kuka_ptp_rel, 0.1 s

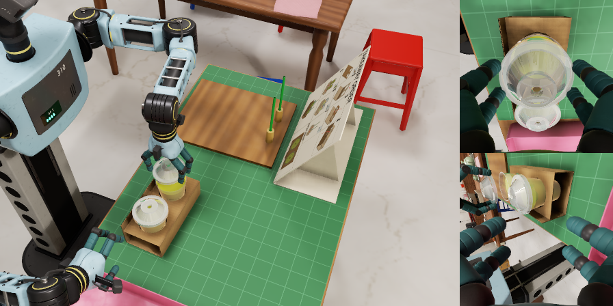R joints 20 54 1 95 -68 101 -69, 435 -284 177, -1 82 -57, 2 -57 -82, 59, tips 19 -38 120, 19 38 120, -19 38 120, -19 -38 120. L joints 93 15 -85 92 -87 95 75, 438 -11 161, 0 -1 -100, 100 -4 0, 75, tips 19 46 131, 19 -45 131, -19 -45 131, -19 45 132. Torso joints 649. Base. Camera 853 -655 1125, -23 60 -77, 93 38 2

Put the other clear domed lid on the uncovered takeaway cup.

L: PTP_REL {A1 -0.74, A2 0.02, A3 -0.64, A4 0.07, A5 -0.74, A6 -0.80, A7 -0.05}
L: GRIP(60.3)
